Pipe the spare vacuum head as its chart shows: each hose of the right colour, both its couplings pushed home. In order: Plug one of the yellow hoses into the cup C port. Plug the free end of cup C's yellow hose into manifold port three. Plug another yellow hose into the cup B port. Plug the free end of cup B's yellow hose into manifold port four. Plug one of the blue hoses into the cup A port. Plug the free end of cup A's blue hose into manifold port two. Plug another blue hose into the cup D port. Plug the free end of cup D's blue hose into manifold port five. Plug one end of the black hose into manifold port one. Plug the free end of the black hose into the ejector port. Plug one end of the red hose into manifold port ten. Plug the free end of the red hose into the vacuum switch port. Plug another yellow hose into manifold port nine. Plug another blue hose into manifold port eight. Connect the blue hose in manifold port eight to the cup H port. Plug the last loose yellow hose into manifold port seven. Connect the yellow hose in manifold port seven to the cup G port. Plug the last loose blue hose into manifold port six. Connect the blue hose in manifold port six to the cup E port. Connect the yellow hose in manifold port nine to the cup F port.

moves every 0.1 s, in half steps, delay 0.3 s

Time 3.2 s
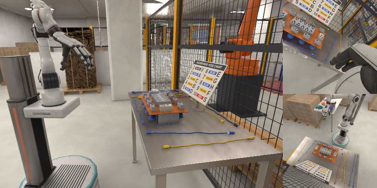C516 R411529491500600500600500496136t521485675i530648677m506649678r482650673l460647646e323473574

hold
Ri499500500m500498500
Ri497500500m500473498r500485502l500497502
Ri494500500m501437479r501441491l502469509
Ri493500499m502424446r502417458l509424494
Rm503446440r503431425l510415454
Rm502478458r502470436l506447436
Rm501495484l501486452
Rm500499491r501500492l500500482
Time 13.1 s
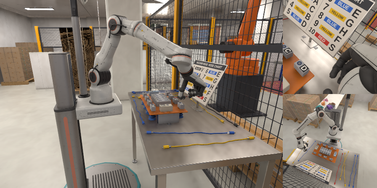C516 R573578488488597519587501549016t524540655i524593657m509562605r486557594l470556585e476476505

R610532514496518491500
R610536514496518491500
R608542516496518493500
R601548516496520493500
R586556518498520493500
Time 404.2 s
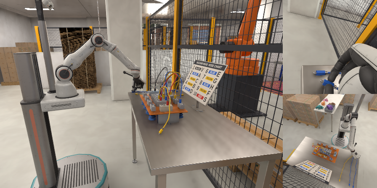C516 R479611674483598511534495594000t525551654i526579656m509563594r486559584l469558576e410484596

R448394435497470468500i502489494m500499500l501500501
R447398432498472470500t501511495m500499501r500500501
R445402430500472471500t501512495i502488493
R444404427500474471500i502487493m500500501
R443406425500476473500t501513494i502487492
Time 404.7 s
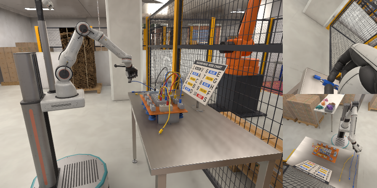C516 R469584660513598511505488599000t525551654i526579657m509563593r486560583l469558575e384465581

R443408423500478473500i503486492
R447410424500480473500
R451412425498480472500t501515493i503485491
R460418430497480474500
R475430436497478476500i503484490m500500499r500500499
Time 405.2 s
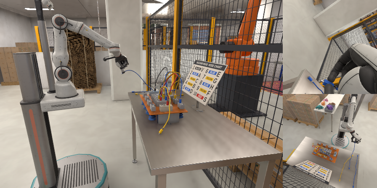C516 R456558641539590520479488597000t525551654i526579657m509563594r486560584l470558576e350459566

R496442443494476477500t502516492l500500499
R524456453494472479500
R548474464492470485500t501517491i496484490r500500499
R578492469491468489500t502518491i495484490m500500499
R599502466493466490500t503519490i496483489r500501499l501501499
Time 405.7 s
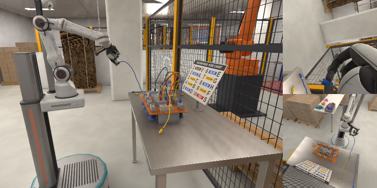C516 R450537625556577530457497590000t525551655i534577657m509563593r486560583l469558575e334461566

R610518459496470493500
R613532449498478493500
R608544438500488494500t506520489i504480487m500501499r499500499
R597550430504498495500
R587554421506508495500t506522489m500501498r500500498l500500499
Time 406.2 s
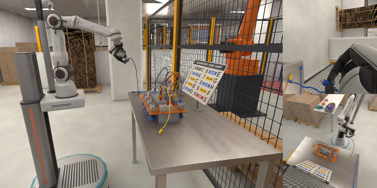C516 R473537616553573543432506573000t523551655i526579657m509563592r486560582l470559574e368460568

R580554419506514493500
R577556414506520493500t506523487i505479486r500501498
R571558412506524495500
R567558411506526495500
R565558413508526494500
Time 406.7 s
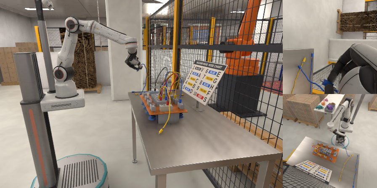C516 R496549599556569546432505574000t524551655i526578657m510564590r486560581l469559573e389466562

R557552419508526494500
R548546429506524495500
R537536446503520497500
R523524463501514496500
R511512478
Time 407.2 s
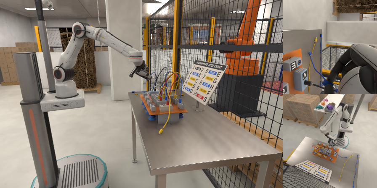C516 R517566574568563538451500587000t525551655i526578657m510564590r486561580l469559573e406477550

hold
Ri505480487m500500499l500501499
Rt504518490i503484490m500501498r500501498
R498498501500502500500t504514493i503488493m500501497r500501497l500501498
Rt503511494i501490494
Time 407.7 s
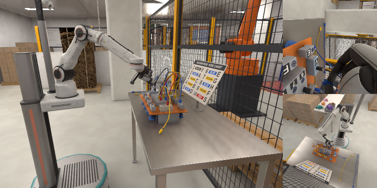C516 R522571566571561534458500591000t525551655i526578657m510564590r486561580l469559573e408479548

Rm499500500r499500500l501500500
hold
Ri502491495m500499501
hold
hold
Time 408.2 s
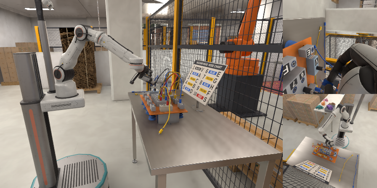C516 R522571567572562533459500591000t525551655i526578657m509565587r486561578l468560571e407479548

R501498496500510492500
R504500493500522485500
R508504488500534477500t504514493i502488494m500500501l501499501
R511508484502544471500t503516492i502486492
R511510482501548469500t504519490i503484491
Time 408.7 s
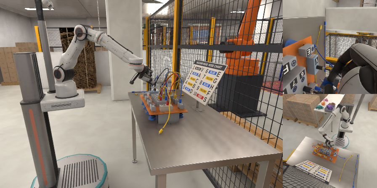C516 R523571566574560531461501592000t525551655i527578657m509564588r485561579l468560571e406478548

R514512481500548471500t504522488i504481489
R514516481500544473500t504524487i503479487
R514518479499538475500i500478486
R514520481500532479500t505523487i503478486
R514522481500524485500
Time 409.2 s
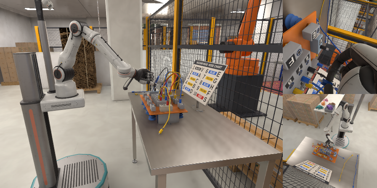C516 R529573559593537494504504600000t525551655i529578657m509564589r485561579l469559572e399472554

R511526484498514491500
R508530488
R502520494t505522487i503480487
Rt505518490i503484490m500501498r500501499l500501499
Rt504514493i501488493m500501497r500501498
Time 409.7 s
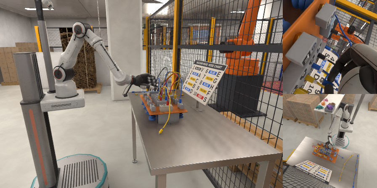C516 R533578554593525474526503597000t525551655i527578657m509564589r485561579l469559572e403475554

Rt503511494i499490494m500501498r500501499
Rm500500501
Rr500500501l501500501
hold
R498498501
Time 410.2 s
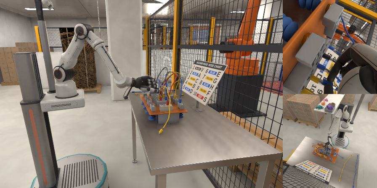C516 R533581553593524474526503596000t526551655i526578657m509565587r485562578l468560571e406476554

hold
hold
hold
R496508499
R497518497
R497522497
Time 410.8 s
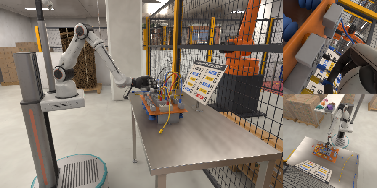C516 R533581553593525474526503596000t526551655i526578657m509565588r486562579l468560572e406476554

R498518499
R498514501
R498508501
R498504501
R496504501
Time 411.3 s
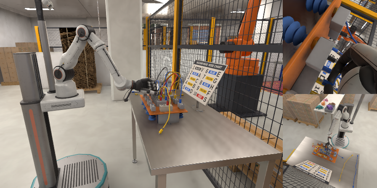C516 R533586553593524474526503596000t526551655i526578657m509565588r486562579l468560572e409479553

R494502498
R490502497
R494504500i502491495m500499501l501499500
R499506502t502514493i502489494
R500508500t503516491i503487492
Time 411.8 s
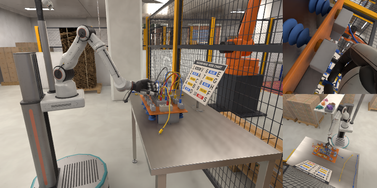C516 R532587553593524474526503596000t526551655i526578657m509565588r486562579l468560572e409479552

R498508499t503519490i503484491
Rt504521489i504482490
Rt504523487i504480488
Rt505524487i505479487
hold
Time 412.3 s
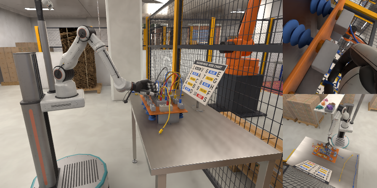C516 R532588553593524474526503596000t525551655i526578657m509564589r486562579l469559572e410480552

hold
R500504500
R501506498
R499508498
R497512497
R501516498
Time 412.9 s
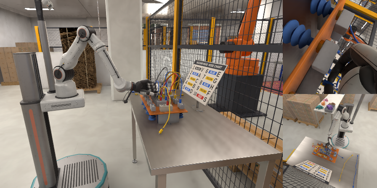C516 R532588553593524474526503596000t525551655i526578657m509564589r486562579l469559572e410480552

R503520497
R499522498
R495522496t503523488i505478486
hold
R499514498
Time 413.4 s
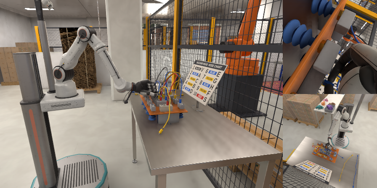C516 R533589553594524474526503597000t525551655i526579657m509564589r486562579l469559572e411481552

R501514498
hold
hold
R498502499
R498492499
R498490499
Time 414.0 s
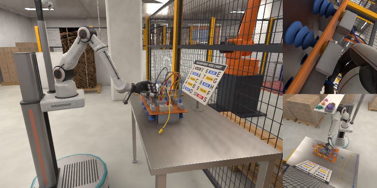C516 R532590553593524474526503596000t524552655i526579657m509564589r486562579l469559572e412481552

Rt502519489i504481488m500501499
Rt502518490i504482489
Rt502521488i504480487
Rt501517491i503484490
R500496500t500506497i501494497
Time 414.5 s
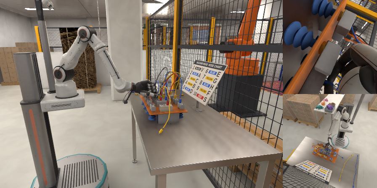C516 R532589553593525474526503596000t525551655i526578657m509565588r486562579l469559572e411480552

Rt500499500i500501500
R498498499t500499500
Rt500498500i500502500
Rt500497500i500503500
R496500501t499494500i499507500m500499503r500499502l500499502
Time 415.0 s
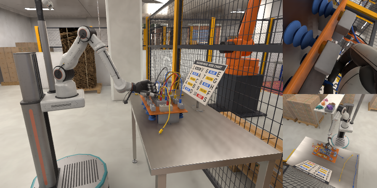C516 R532589553593524474526503596001t526550655i526580657m509565588r486562579l469559572e411481552

R484498504t499490500i498513499m500499508l501496504
R472496509t499492500m500499508r500497508l500499506
R463488512502502501500t499496500i499506500m500500508r500498505l502497506
R458482517502506501500m500499508r500498509l501499507
R456472537507516504500m500499507r500499507l501499506
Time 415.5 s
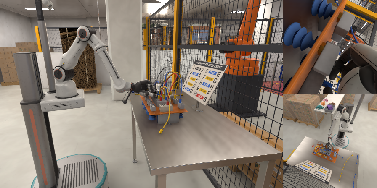C516 R530589553593525474526503596016t525541655i524592656m509563595r486560583l469556576e409479552

R453470561514528508500m500499505r500499506
R456476587518534511500l501500502
R460486607519534512500
R471494621521530514500
R480500625523528515500
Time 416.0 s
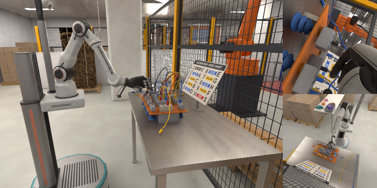C516 R518583565586533460544496590017t524540655i524594657m509562605r486557593l470555584e397470564

R490504628525526516500
R497510624524526517500
R505512618526526518500
R511516614526526518500
R514520602525526520500
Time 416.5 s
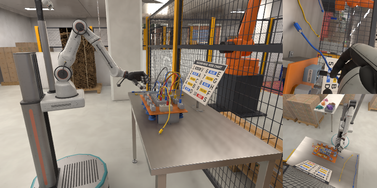C516 R513585597566554447568487572017t524540655i524594657m509562605r486557594l470555584e391468582

R515524592525524520500
R517526578525526520500
R519530564525528522500
R518534545524528524500
R517536526522526523500
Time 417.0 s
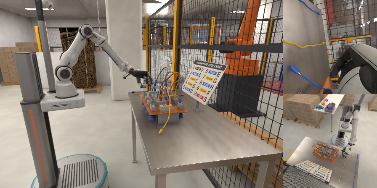C516 R515593624540576448586488549017t524540655i524594657m509562605r486557594l470555584e398475595

R512530508518520518500
R507520498511514512500
R504508495507508506500
hold
R499498498
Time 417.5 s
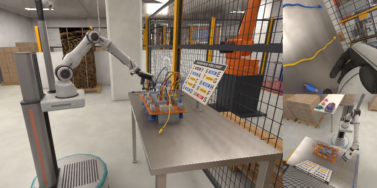C516 R518602632515588455596499529017t524540655i524594657m509562605r486557594l470555584e406483600

hold
hold
hold
hold
R499498496
hold
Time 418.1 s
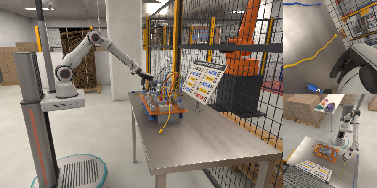C516 R518603631512589457596500527017t524540655i524594657m509562605r486557594l470555584e408484600

hold
hold
R497516497496500499500
R495534496494500498500
R493548494494500498500
R495548490494502498500
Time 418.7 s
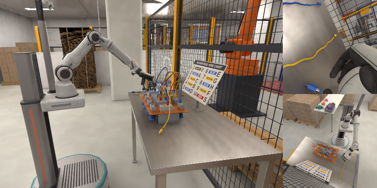C516 R518604631512589456596500526017t524540655i524594657m509562605r486557594l470555584e408485601

R498542487
R500534487
R500526487
R501516490
R500508494
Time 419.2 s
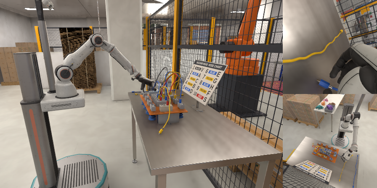C516 R517616628512587452597500525017t524540655i524594657m509562605r486557594l470555584e412490604

hold
hold
hold
hold
Rt500503500i500497500
Rt500505500i500495500
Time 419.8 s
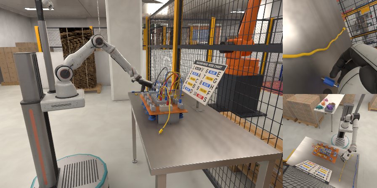C516 R518619627513587452597500526017t524540655i524594657m509562605r486557594l470555584e413491604

Ri501495500
Ri501495500
Rt500502500i501495500m499500501
Ri500495500
Rt500503500i500495500
Rt500504500i500494500
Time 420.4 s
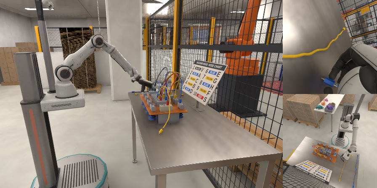C516 R518619627513587453597500526008t524545655i525587657m509562605r486557594l470555584e413491604

Ri501494499
Rt500504499i501494499
Rt500501498i500498498
Rt501503498i501496498m500500497r500500497l500501498
Rt501505497i501494496m500500495r500500496l501500496
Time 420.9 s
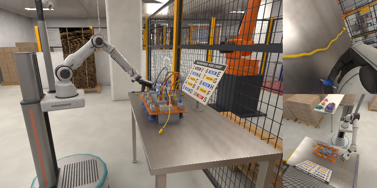C516 R518619627513587453597500526001t524549655i526581658m508562605r486557594l470555584e413491604

Ri501495497r500500496l501501496
Rt501506498i501494498m500500495r500500496l501501496
Rm500500496r500500496l501501496
Rm500500496r500501496
Rt501506498m500500496r500501496l500501497
